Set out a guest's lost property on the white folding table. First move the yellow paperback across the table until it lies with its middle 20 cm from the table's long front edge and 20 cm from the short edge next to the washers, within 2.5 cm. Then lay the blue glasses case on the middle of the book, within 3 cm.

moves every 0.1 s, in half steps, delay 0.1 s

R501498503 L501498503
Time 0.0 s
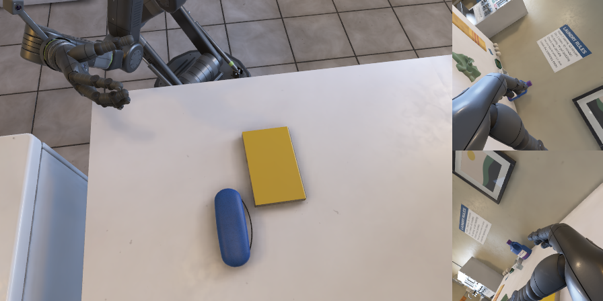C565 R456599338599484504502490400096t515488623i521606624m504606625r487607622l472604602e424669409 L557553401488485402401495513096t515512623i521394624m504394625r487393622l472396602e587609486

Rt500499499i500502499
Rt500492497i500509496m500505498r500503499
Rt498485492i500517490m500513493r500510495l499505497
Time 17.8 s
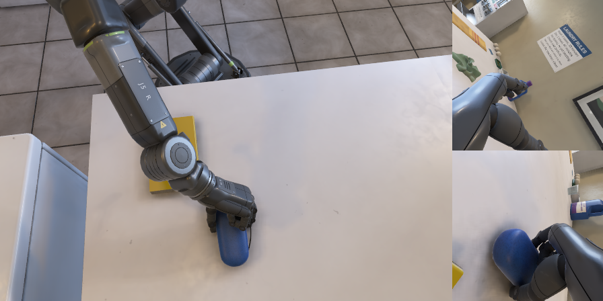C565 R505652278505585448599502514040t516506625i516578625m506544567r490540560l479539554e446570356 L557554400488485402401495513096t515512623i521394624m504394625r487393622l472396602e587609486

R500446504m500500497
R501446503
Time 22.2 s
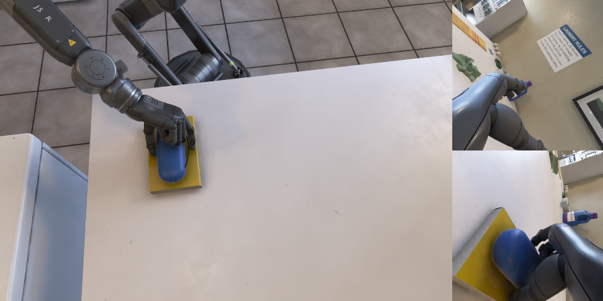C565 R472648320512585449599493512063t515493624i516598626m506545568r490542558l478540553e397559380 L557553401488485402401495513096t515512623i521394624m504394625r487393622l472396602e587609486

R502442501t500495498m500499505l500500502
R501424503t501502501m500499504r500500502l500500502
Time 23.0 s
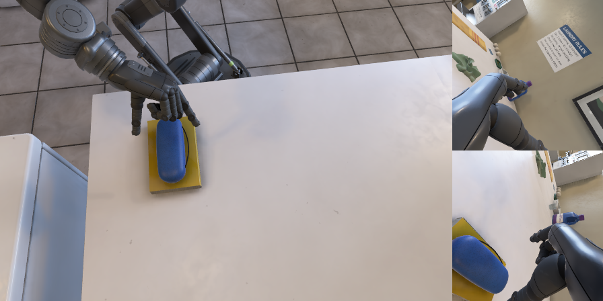C565 R472619320512585449599493512072t515488623i516605624m506544574r490541565l479540559e404537394 L557553401488485402401495513096t515512623i521394624m504394625r487393622l472396602e587609486

R499478502
hold
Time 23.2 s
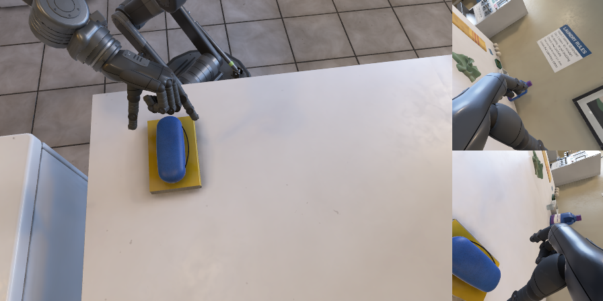C565 R472615320512585449599493512071t515488623i516605624m506544574r490540566l479539559e405536395 L557553401488485402401495513096t515512623i521394624m504394625r487393622l472396602e587609486

R502498501
hold
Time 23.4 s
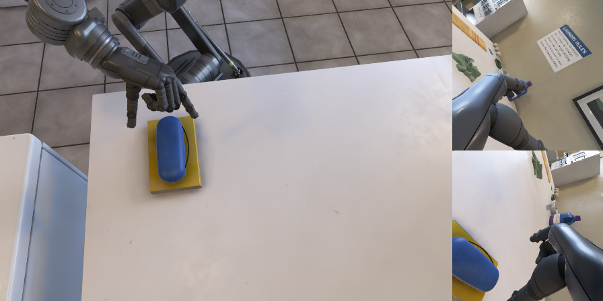C565 R472615320512585449599493512071t515488623i516605624m506544574r490540566l478539560e405536395 L557553401488485402401495513096t515512623i521394624m504394625r487393622l472396602e587609486

hold
hold
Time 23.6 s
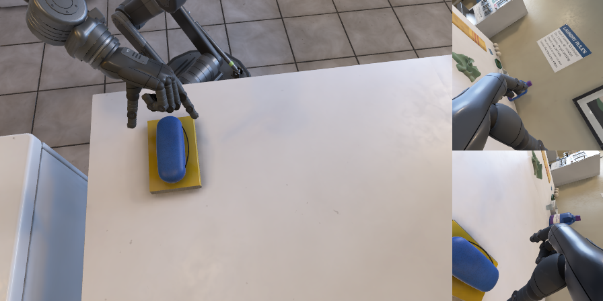C565 R472615320512585449599493512071t515488623i516605624m506544574r490540566l478539560e405536395 L557553401488485402401495513096t515512623i521394624m504394625r487393622l472396602e587609486

hold
hold
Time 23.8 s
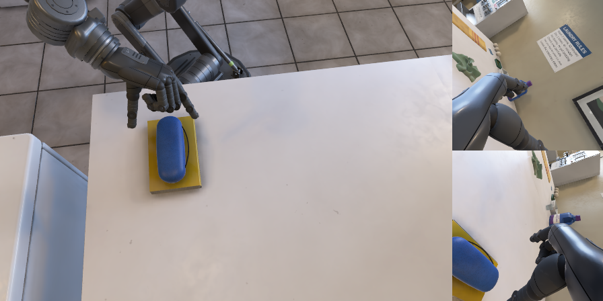C565 R472615320512585449599493512071t515488623i516605624m506544574r490540566l478539560e405536395 L557553401488485402401495513096t515512623i521394624m504394625r487393622l472396602e587609486

hold
hold
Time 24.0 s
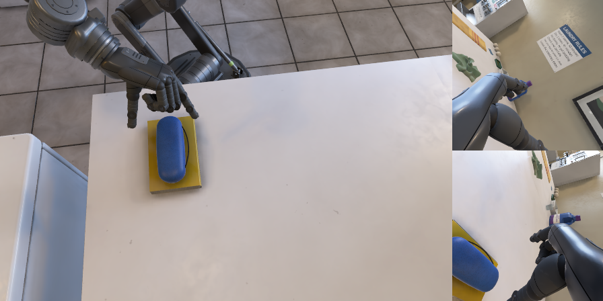C565 R472615320512585449599493512071t515488623i516605624m506544574r490540566l478539560e405536395 L557553401488485402401495513096t515512623i521394624m504394625r487393622l472396602e587609486

hold
hold
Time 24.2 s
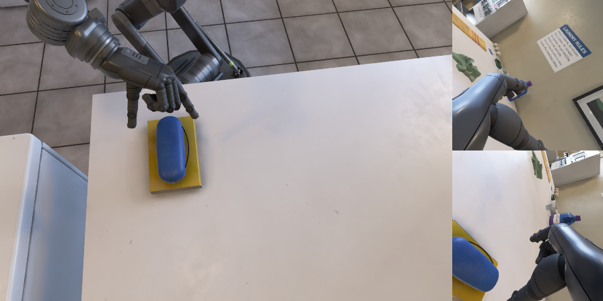C565 R472615320512585449599493512071t515488623i516605624m506544574r490540566l478539560e405536395 L557553401488485402401495513096t515512623i521394624m504394625r487393622l472396602e587609486

done
